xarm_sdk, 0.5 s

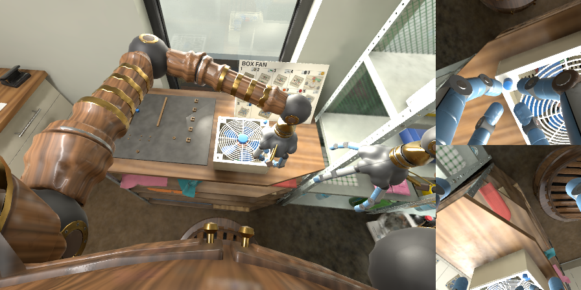R 366 -420 213, 9 15 -99, -25 96 12, 195, tips 0 -110 179, 109 0 179, 0 109 179, -109 0 179. L 447 -173 156, 0 0 -100, -40 92 0, 35, tips 0 30 177, 25 0 178, 0 -24 179, -25 0 178. Base. Head 6 60. Camera 101 2 820, 49 5 -87, 10 -100 0
right.set_servo_cartesian([366.0, -420.0, 212.5, 173.0, 6.9, -166.0])
right.set_gripper_position(850)
right.move_thumb(0.0, -109.6, 178.9)
right.move_index(109.4, 0.0, 179.0)
right.move_middle(0.0, 109.5, 179.0)
right.move_ring(-109.4, 0.0, 179.0)
left.set_servo_cartesian([447.3, -172.8, 156.4, -179.8, 0.0, -156.4])
left.set_gripper_position(150)
left.move_thumb(0.0, 29.9, 177.1)
left.move_index(24.6, 0.2, 178.4)
left.move_middle(-0.1, -24.2, 178.6)
left.move_ring(-24.8, 0.0, 178.4)
base.move(0.0, 0.0, 0.0)
head.move(5.6, 60.2)

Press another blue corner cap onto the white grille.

right.set_servo_cartesian([365.9, -420.0, 212.5, 173.1, 6.9, -166.0])
right.move_middle(0.1, 109.4, 179.0)
left.set_servo_cartesian([447.3, -172.9, 156.1, -179.8, -0.1, -156.4])
left.set_gripper_position(202)
left.move_thumb(0.0, 41.9, 179.1)
left.move_index(24.3, 0.2, 178.6)
left.move_middle(-0.1, -24.4, 178.6)
left.move_ring(-24.1, 0.0, 178.3)
base.move(0.0, -0.2, 0.0)
head.move(5.5, 60.2)
